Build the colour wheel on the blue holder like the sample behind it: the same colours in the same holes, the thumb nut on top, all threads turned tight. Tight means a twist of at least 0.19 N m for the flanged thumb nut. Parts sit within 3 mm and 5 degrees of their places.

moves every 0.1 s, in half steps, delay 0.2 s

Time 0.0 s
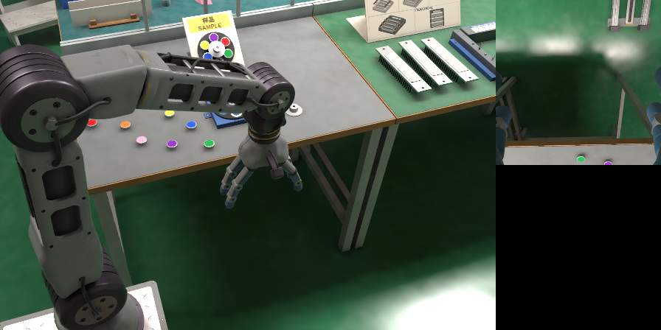C546 R508696430500600500405500468126t518426647i518574647m482574647r482426647e432602382

hold
B504500497
B514500490
B528500481
B542501472
B552502466
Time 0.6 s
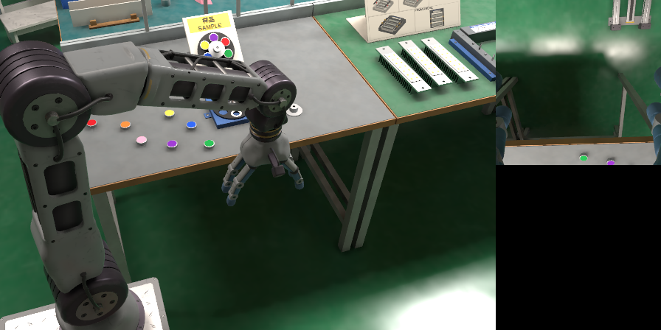C546 R509696432500600500405500470126t518426647i518574647m482574647r482426647e432602385

B558503461
B560505459
B559507460
B554508463
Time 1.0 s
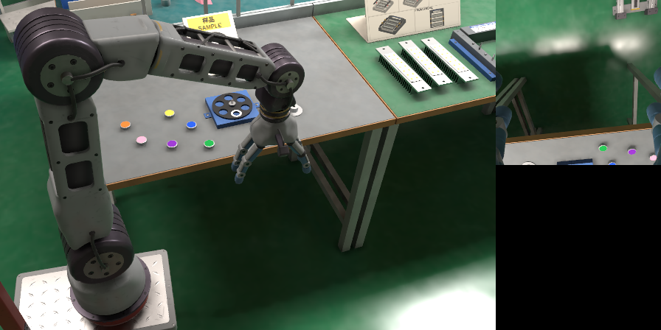C546 R514696446500600500402500480126t518426647i518574647m482574647r482426647e433602406

B545508469
B534507476
B521504485
hold
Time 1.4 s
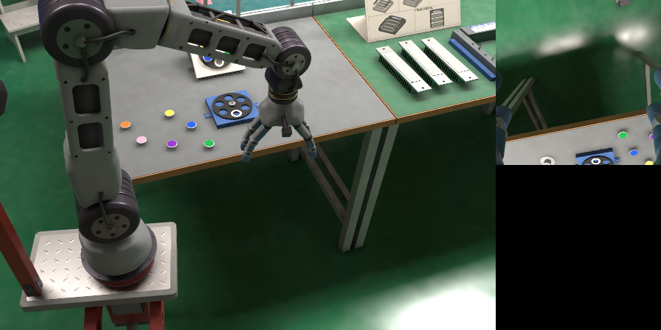C546 R518696459500600500400500491126t518426647i518574647m482574647r482426647e434602429

hold
hold
hold
hold
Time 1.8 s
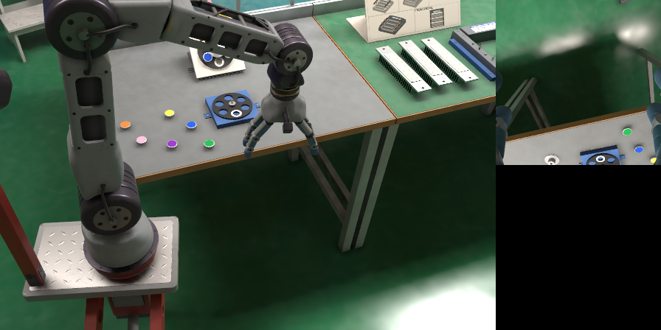C546 R519696461500600500400500493126t518426647i518574647m482574647r482426647e434602434

R493508516t500502500i500498500m500498500r500502500
R485516536t500505500i500495500m500495500r500505500
R475526554t500509500i500492500m500492500r500508500
R466534566500502500500t500510500i500490500m500490500r500510500
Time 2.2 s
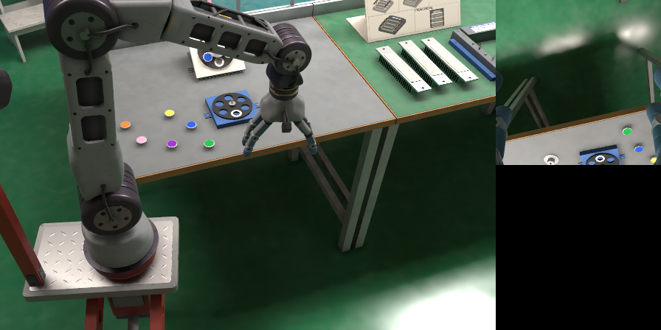C546 R518697463500600500400500493126t518427647i518572647m482572647r482428647e434602434

R457540582t500510500i500489500m500489500r500511500
R449544589t500507500i500489500m500489500r500511500
R443546590t500506500i500489500m500489500r500511500
R439548588t500505500i500489500m500489500r500511500
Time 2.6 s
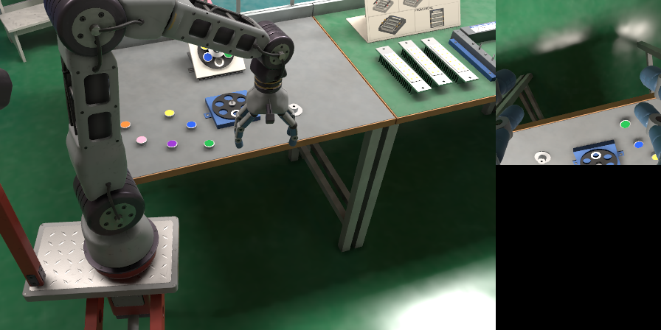C546 R510705479500600499400500493104t518440647i518560647m482560647r482440647e436602436

R438548586t500506500i500489500m500489500r500511500
R435546584t500507500i500489500m500489500r500511500
R431548581t500508500i500489500m500489500r500511500
R429548578503502501500t500508500i500489500m500489500r500511500
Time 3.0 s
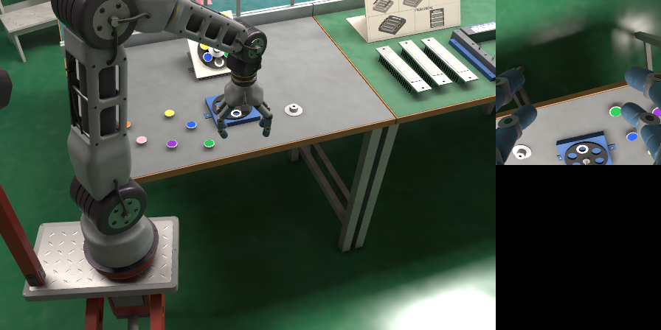C546 R497715498500600499400500493084t518447647i518547647m482547647r482453647e438603442

R428548576t500509500i500488500m500488500r500512500
R424546574t500509500i500495500m500495500r500505500
R420546572501502502500t500509500i500495500m500495500r500505500
R418548568t500509500i500497500m500497500r500503500
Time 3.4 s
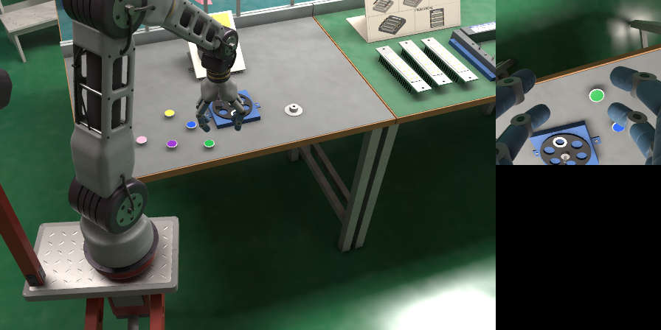C546 R481726515501600499400501494060t518457647i518534647m482534647r482466647e440604451

R417550564501504502500t500505500
R417552559t500506500
R420552553503504501500t500503499i500495499m500495499r500505499
R427552546t500507498i500490497m500490497r500511497
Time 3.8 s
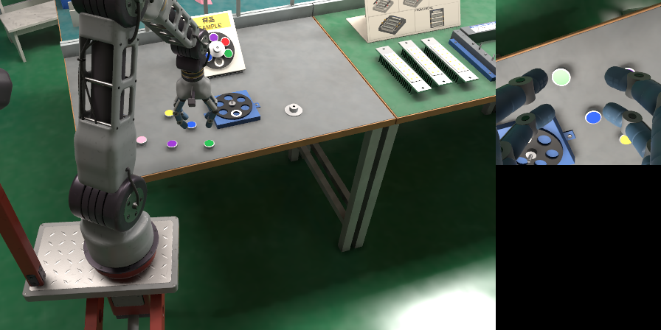C546 R463736529500600499400500497048t518467647i518531647m482531647r482469647e440607464

R441548535501502502500t500501500i500500499m500500499r500500499
R458546527501502502500i500503500m500503500r500497500
R475536516
R487528506i500503501m500503501r500497501
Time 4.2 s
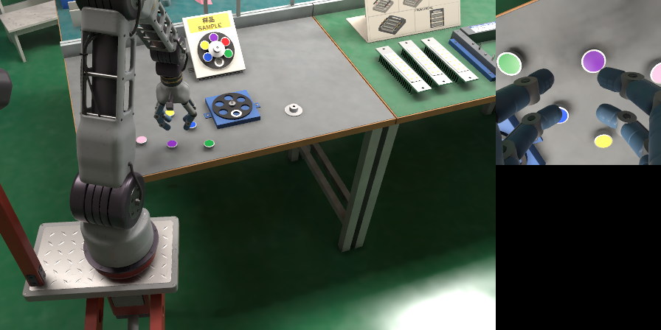C546 R448747538500600499400500498038t518471646i518526645m482526645r482475645e436612477

R496514500
hold
hold
hold
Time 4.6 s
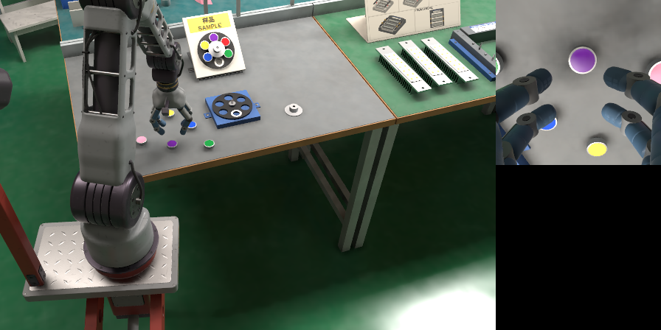C546 R446752540500600500400500499044t518470647i518530647m482530647r482470647e436615482

R497508499
R494516499
R493528500
R494536499
R497540499
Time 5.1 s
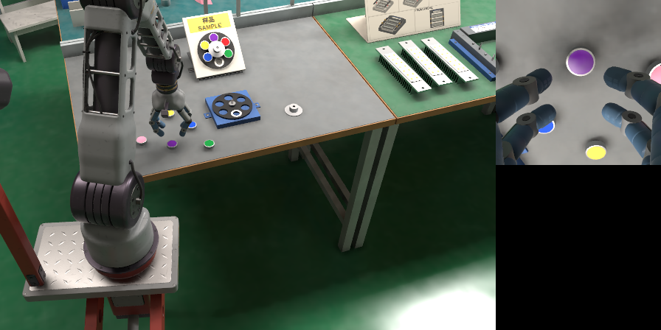C546 R445754539500600500400500499044t518470647i518530647m482530647r482470647e436615483

R499538498t500502500i500498500m500498500r500502500
R500530500t500505500i500495500m500495500r500505500
R500520500t500505500
Rt500505500i500495500m500495500r500505500
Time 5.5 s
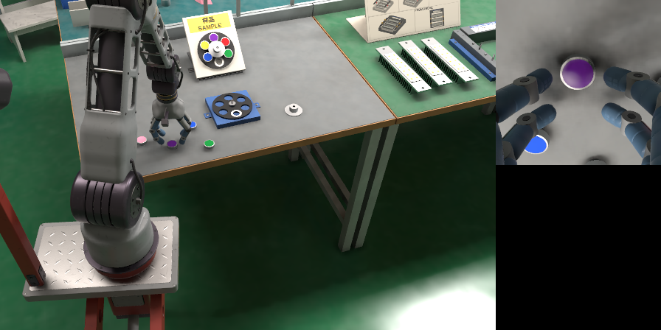C546 R444763539500600500400500499042t518471647i518529647m482529647r482471647e436619490

Rt500501500i500499500m500499500r500501500
Rt500505499i500494499m500494499r500506499
Rt500502500i500499500m500499500r500501500
R500498500i500498500m500498500r500502500
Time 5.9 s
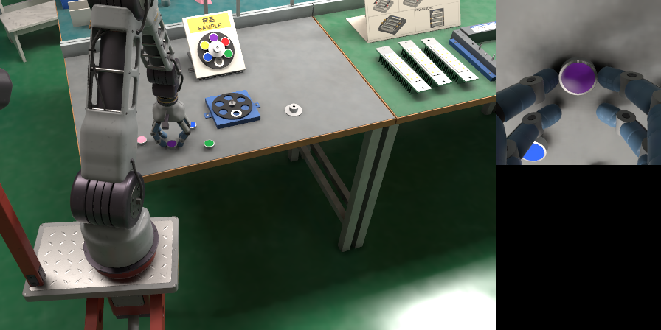C546 R444764539500600500400500499033t518476647i518525647m482525647r482476647e437621492

R500488500t500505498i500493498m500494498r500506498
R502474503t500508497i500487496m500489496r500511496
R510456512500502500500i500489496m500491497r500509497
R521448527t500507498i500489497m500495499r500505499
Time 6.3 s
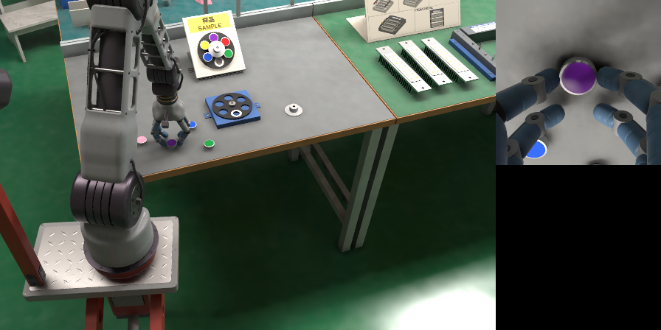C546 R444763539500600500400500499029t518478646i518523646m482520645r482481645e437620491

R539454551500504500500t500506499i500491498m500500501r500500501
R556468574t500505499i500493499m500503502r500497502
R568482585499504498500t500504499i500495499m500504501r500496501
R570490588500504500500t500503499i500496499m500505501r500495501
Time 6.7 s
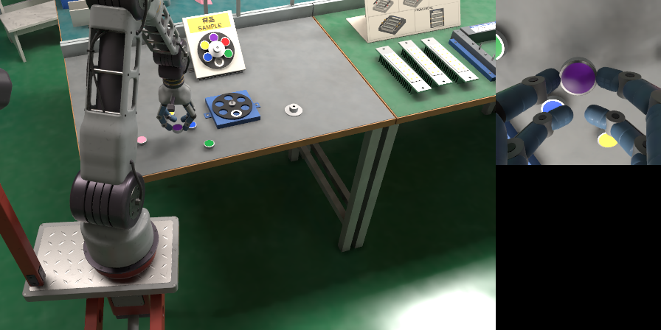C546 R451753548500600500400500501028t518478646i518523646m482513644r482487644e438618487

R568494589t500502499i500497499m500505501r500495501
R567496588500502500500
R567496588t500501500m500503501r500497501
R569496587t500503500i500495499m500499500r500501500
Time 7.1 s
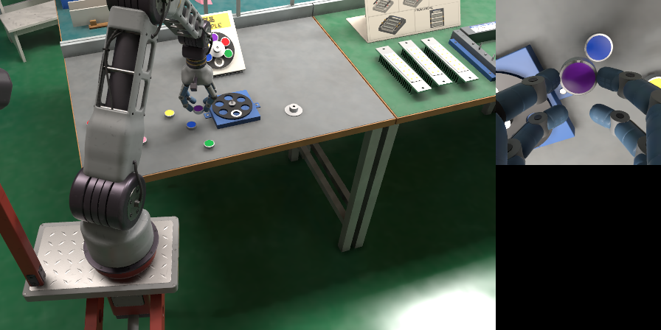C546 R465750567499600500400499503030t518478646i518523647m482519645r482482645e445625496

R563496581t500505499i500493498m500496499r500503499
R557500573m500496499r500504499
R546506558m500498500r500502500
R535514544t500504499i500495499m500501500r500499500
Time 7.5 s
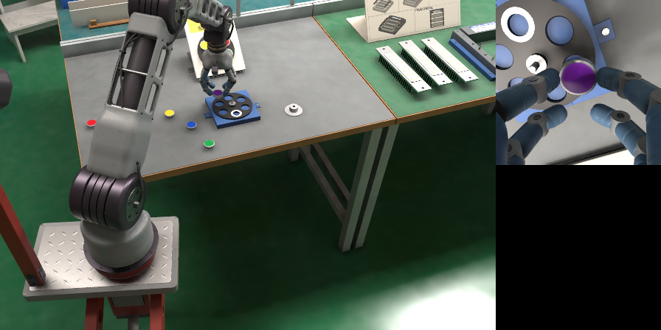C546 R479749585499600499400499503029t518478647i518523646m482518645r482482645e453637507

R519516526t500503499i500496499m500502501r500498501
R509516511i500497500m500503501r500497501
R502508503t500502500
R501504502502498499500m500502500
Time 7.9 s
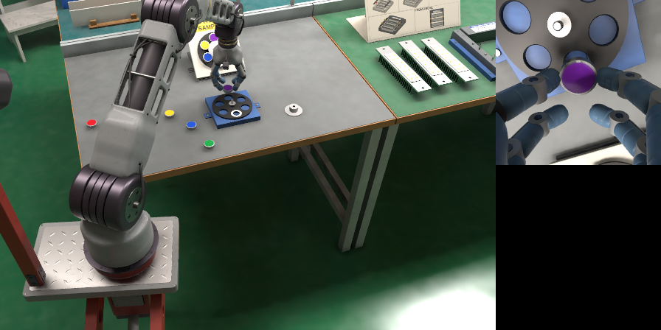C546 R486752593500600499400500503029t518478647i518523647m482518646r482482646e457647514

Ri500497499m500502500r500499500
Rt500502499r500499500
R499500498
R499506498r500499500
R500512496
